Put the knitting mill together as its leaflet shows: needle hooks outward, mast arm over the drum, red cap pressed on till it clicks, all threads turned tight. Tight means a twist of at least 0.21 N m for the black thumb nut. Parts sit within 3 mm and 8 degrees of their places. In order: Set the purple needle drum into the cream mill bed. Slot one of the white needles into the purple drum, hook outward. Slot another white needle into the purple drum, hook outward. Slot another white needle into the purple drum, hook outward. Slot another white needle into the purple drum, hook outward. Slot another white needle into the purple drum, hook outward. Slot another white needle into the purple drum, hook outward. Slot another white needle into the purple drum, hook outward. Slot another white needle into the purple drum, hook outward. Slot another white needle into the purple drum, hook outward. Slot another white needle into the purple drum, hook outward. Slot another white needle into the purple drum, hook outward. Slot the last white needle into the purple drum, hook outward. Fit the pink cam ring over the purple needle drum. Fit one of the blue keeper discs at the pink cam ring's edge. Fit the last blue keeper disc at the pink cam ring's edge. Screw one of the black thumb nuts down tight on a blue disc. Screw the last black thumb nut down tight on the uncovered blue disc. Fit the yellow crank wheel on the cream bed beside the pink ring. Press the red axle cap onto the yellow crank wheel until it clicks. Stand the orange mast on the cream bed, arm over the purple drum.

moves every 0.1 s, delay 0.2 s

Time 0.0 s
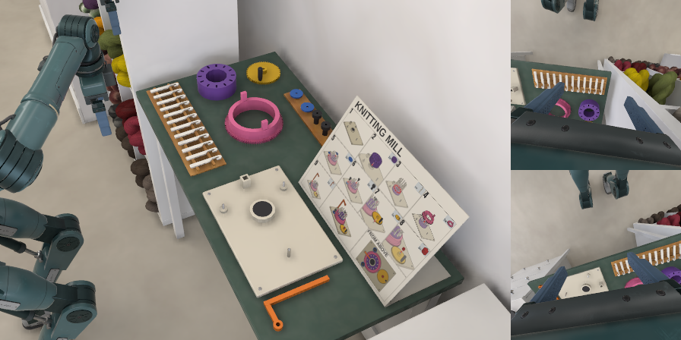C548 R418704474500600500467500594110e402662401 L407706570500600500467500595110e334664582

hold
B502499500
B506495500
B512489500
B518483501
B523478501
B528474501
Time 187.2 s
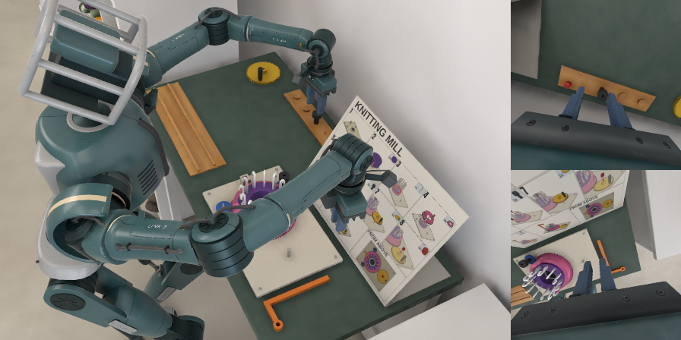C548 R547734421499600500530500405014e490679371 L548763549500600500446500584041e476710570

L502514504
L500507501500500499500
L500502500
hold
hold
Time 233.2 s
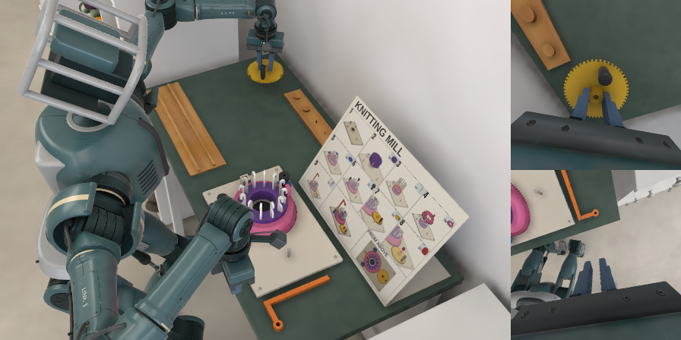C548 R493734384499600500536500407014e446695327 L511768597500600501402500518023e436711591

L505491443499494500500e512494497
L505491443499494500500e515494496
L504490443500494500500e518493495
L504490443500494500500e523495493
L505489443499494500500e526493491
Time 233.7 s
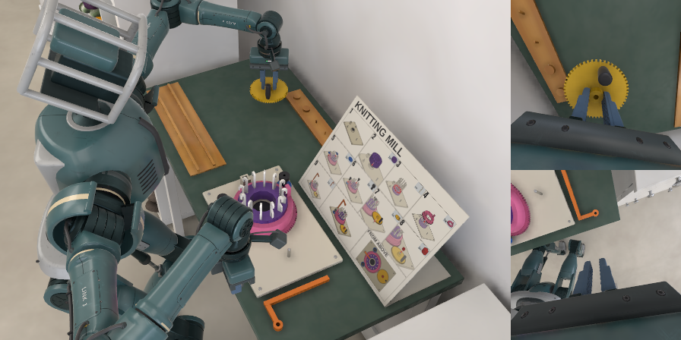C548 R493734384499600500536500407014e446695327 L513763568500600501400500507023e441709590

L504491443499494500500e528491489
L504490443499494500500
L504490443500494500500
L505490444500494500500
L505490444499494500500
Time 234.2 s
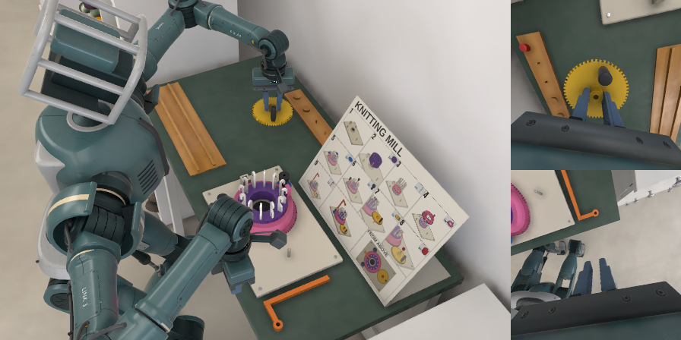C548 R493734384499600499536500407014e446695327 L515758538500600500400500496023e455705585

L504490444499494500500e535487472
L504490443500494500500
L505490443500494500500
L505492443499494500500
L504495444499494500500
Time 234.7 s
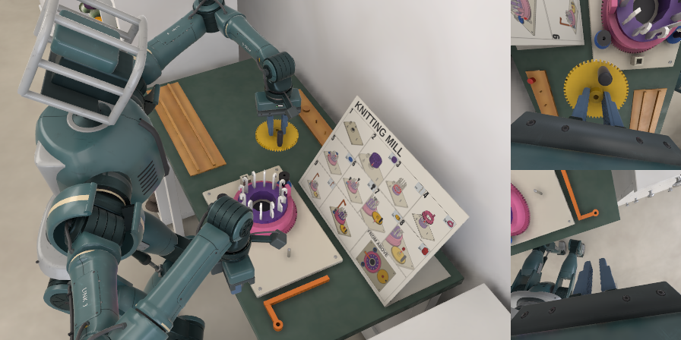C548 R493734384499600500536500407014e446696327 L518752505500600501401500484023e477698567

L504497443500494500500
L504499443500494499500
L504500443499494499500e522494453
L505500443499494500500e519495450
L505499443500493500500e516496447
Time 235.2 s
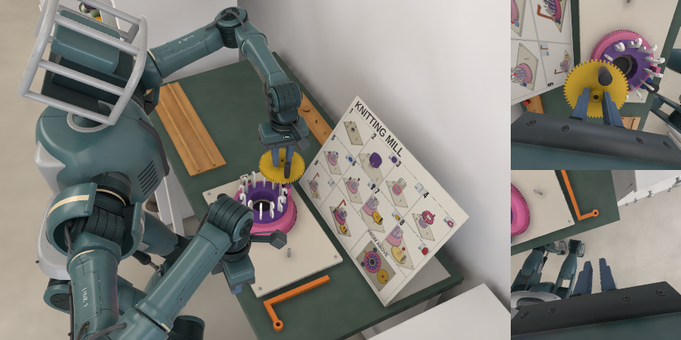C548 R493734384499600499536500407014e446695327 L520751475500600500404500473023e492695544

L504500443500493499500
L504500443499494499500
L505501444499495500500
L505507449499495500500
L504517457500495499500
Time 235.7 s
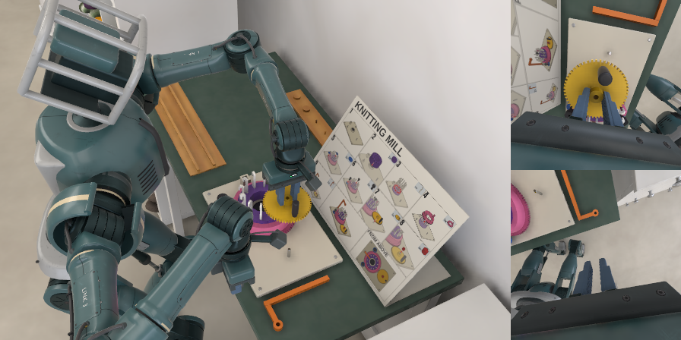C548 R493734384499600499536500407014e446695327 L522751448500600500407500463023e497694521

L503530474
L502539489
L501536499
L500526501499500500500
L500513501
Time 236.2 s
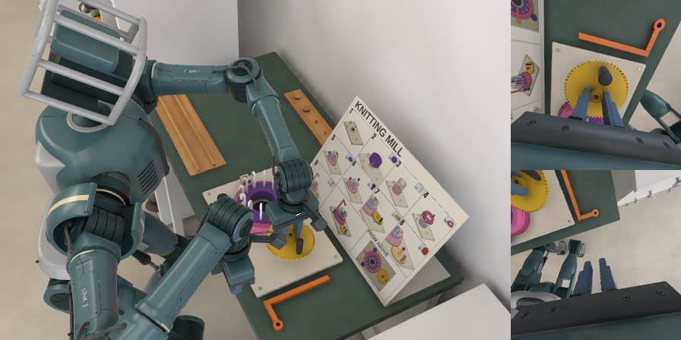C548 R493734384499600499536500407014e446695327 L523765432500600501409500458023e497701502

hold
hold
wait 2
L500502501
L500505501501499499500
L500506501
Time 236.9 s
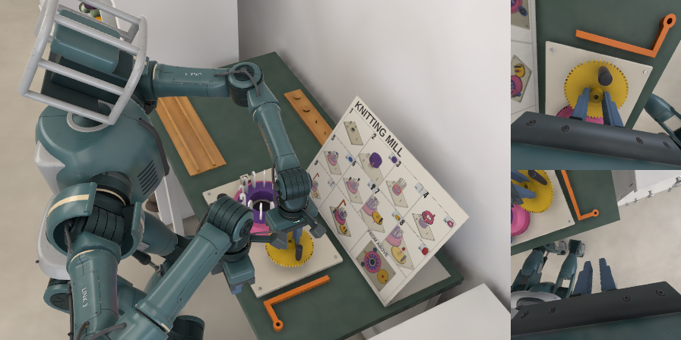C548 R493734384499600500536500407014e446695327 L523770433500600500409500458023e498705503

L500506500
L501506501
L501506501
L500505500
L500504500
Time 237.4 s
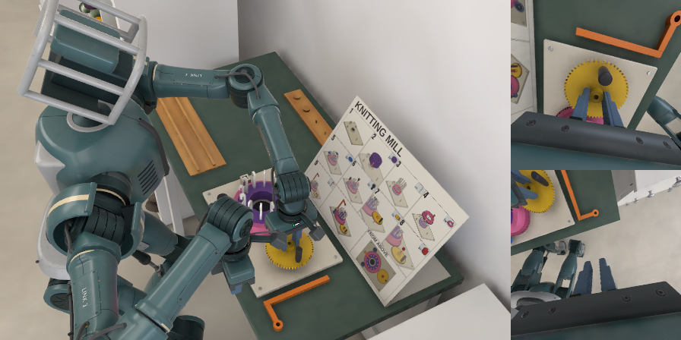C548 R493734384499600500536500407014e446695327 L523773433501600501410501457023e498707502

L500503500
hold
hold
hold
L500506500
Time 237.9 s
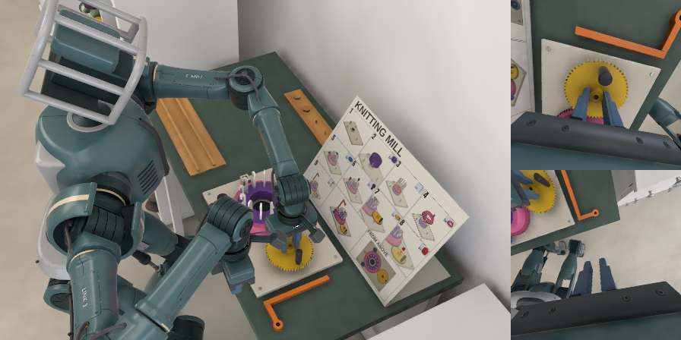C548 R493734384499600500536500407014e446695327 L523775433501600501410501457023e498707502

L500512500
L500516500
L500514500
L500508500
L500505501500499499500
hold
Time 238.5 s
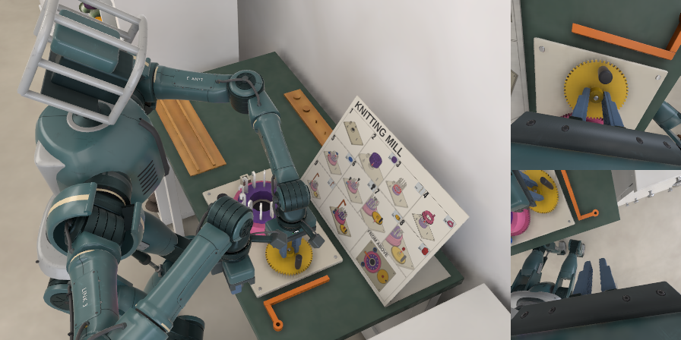C548 R493734384499600500536500407014e446695327 L523780433501600501410501457023e498710502

hold
L500498501
L500492501
L500484501
R499499500 L500480501
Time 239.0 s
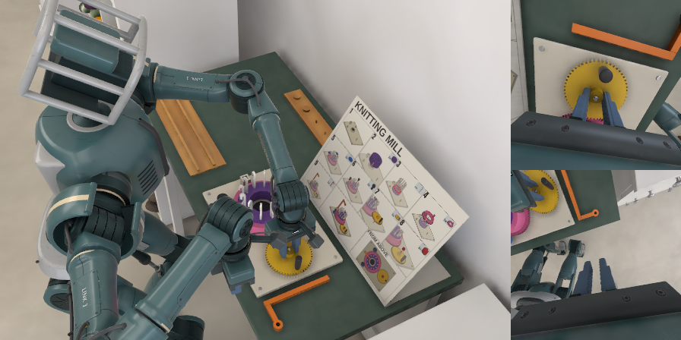C548 R493734384499600500536500407014e446696327 L523779433501600500410501456023e498710502

L500482501
L500485501
hold
L499497499
hold
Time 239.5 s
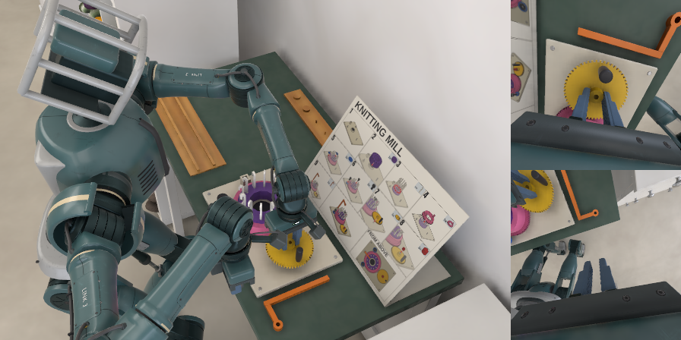C548 R493734384499600500536500407014e446696327 L524771433501600501410502456023e498706503

hold
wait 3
L501502500497500499500
L502504500494500498500
L501505500495500499500
L500505500
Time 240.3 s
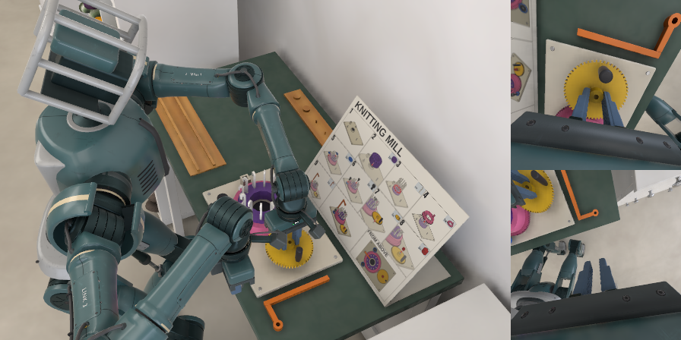C548 R493734384499600500536500407014e446696327 L523771433502600499410501456023e498705504

L500506499
L501505500
L501503500
hold
hold
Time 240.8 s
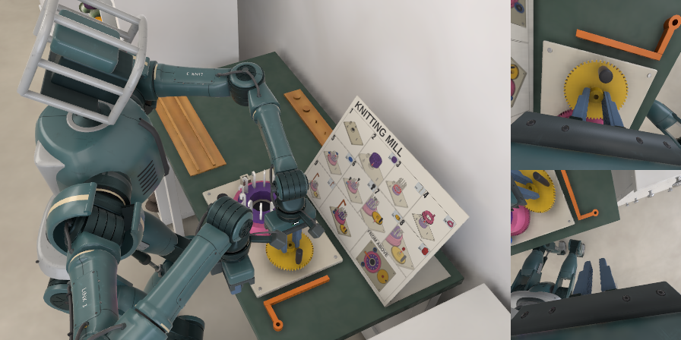C548 R493734384499600500536500407014e446696327 L524774433503600495410500456023e499707506

L501507500
L500513500
L500516500
L500514500
L500509500
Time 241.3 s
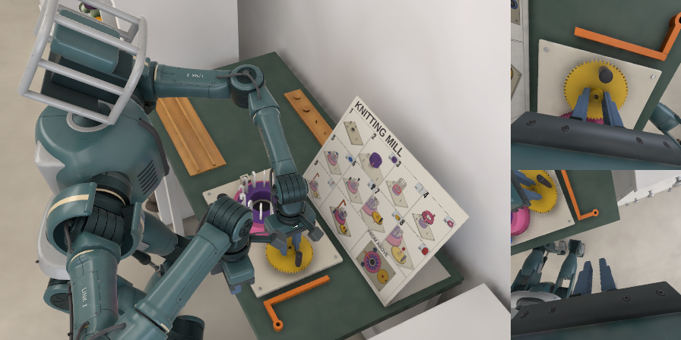C548 R493734384499600500536500407014e446696327 L524778433503600495410500456023e499709506

hold
hold
R500500500500504500500 L500501500500500500510
R500500500500506500500 L500499500
R500500500500505500500 L500489500
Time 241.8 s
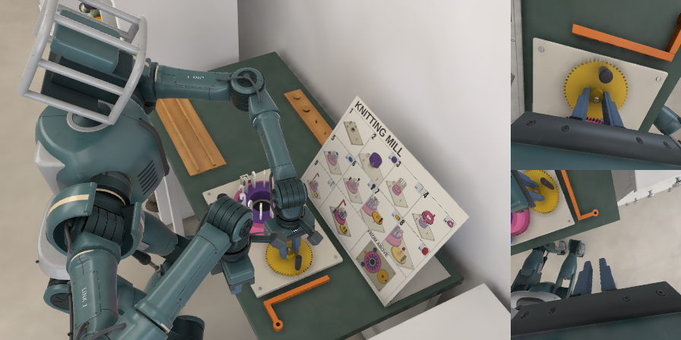C548 R493734384499600500536500407014e446696327 L523781433503600495410500456023e499711505

L500476500
L500461500
L499452501500501500500
L497450506500503499500
L495457515500506499500
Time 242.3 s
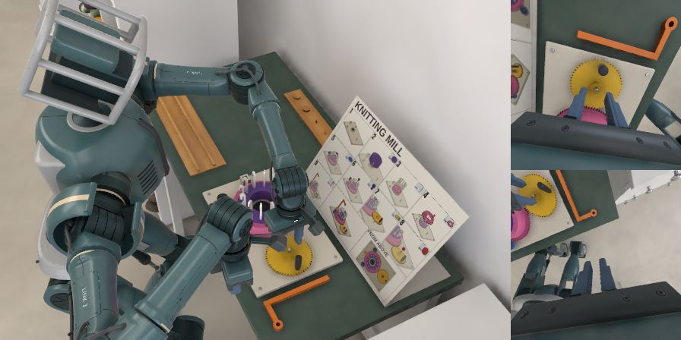C548 R493734384499600500530500405014e446696327 L524766433503600495410501457033e498703507

L491472531501511499500
L486487545502517498500e496485546
L484496552503520498500e494491551
L485499555503521498500
L491501556504522498500
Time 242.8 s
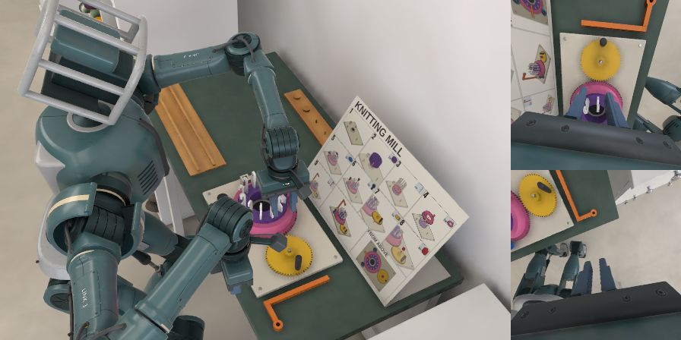C548 R493734384499600500530500405014e446696327 L519753448506600495403504475033e497695520

L497501557504524498500
L502501558504525498500
L505502558504525498500
L510504556505525498500
L515507554505525498500e478505535
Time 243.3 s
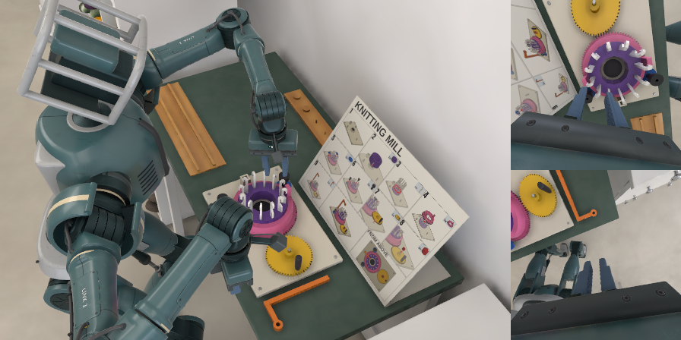C548 R493734384499600500530500405014e446696327 L517753480509600499403509522033e488696552

L521509552506525498500
L526510550505525498500
L531511547505525498500
L536510544506524498500
L540509540506523498500
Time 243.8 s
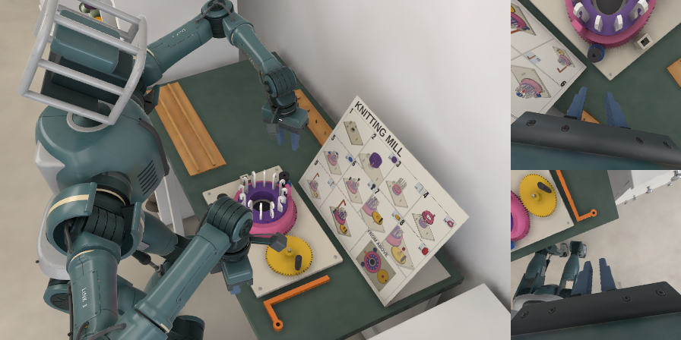C548 R493734384499600500530500405014e446696327 L527757505513599502420509559033e479699565

L542509537505523499500
L544509535505522499500
L545509532506521498500
L542513527505518498500
L535518522504515499500e514507485
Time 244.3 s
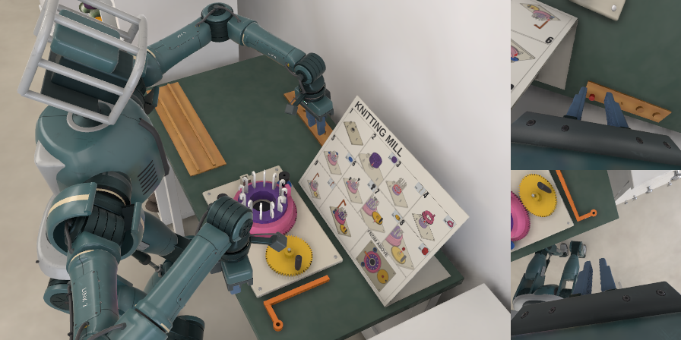C548 R493734384499600500530500405014e446696327 L548763525516599505450504587033e478704567

L522521513503509499500
L510519504501504499500
L503512500
hold
L500500499
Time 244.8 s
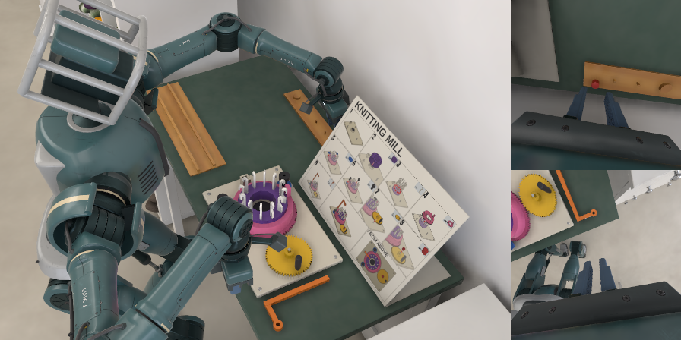C548 R493734384499600500530500405014e446696327 L561772533518598506467500595033e483708562

hold
hold
hold
L501507500
L503514500
L504521500
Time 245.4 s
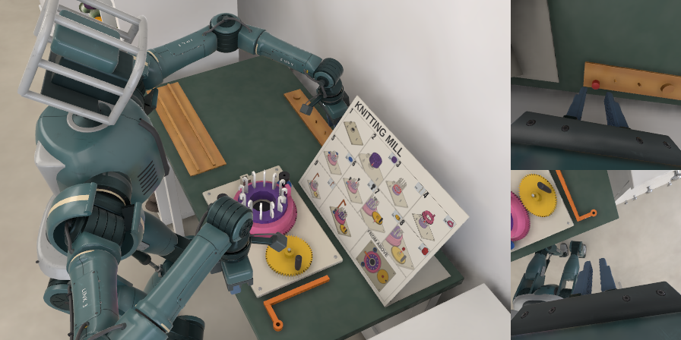C548 R493734384499600500530500405014e446696327 L561773533519598506467500594033e484709562

L504521501
L503519501
L503514501501500499500
L501508500
L500503500
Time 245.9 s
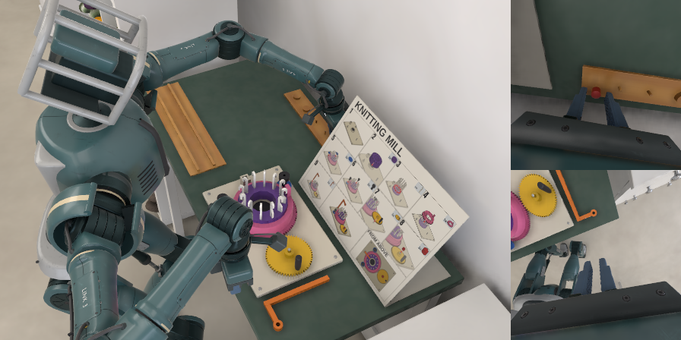C548 R493734384499600500530500405014e446696327 L562782533518598506467500594033e485713560

hold
L500500500500500500467
hold
hold
hold
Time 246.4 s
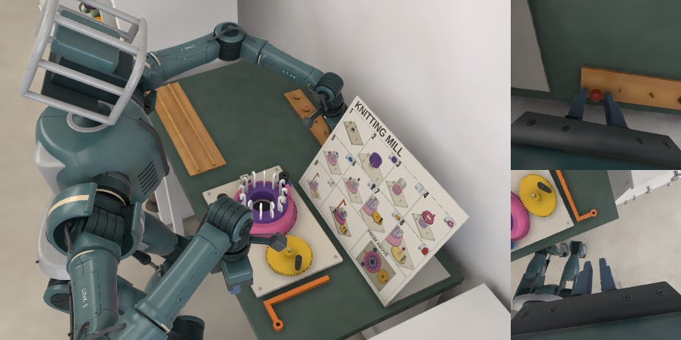C548 R493734384499600500530500405014e446696327 L563783533519598507467499595026e485714560

hold
hold
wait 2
R500500500500503500500 L500489500
R500500500500506500500 L500477500
L500462500
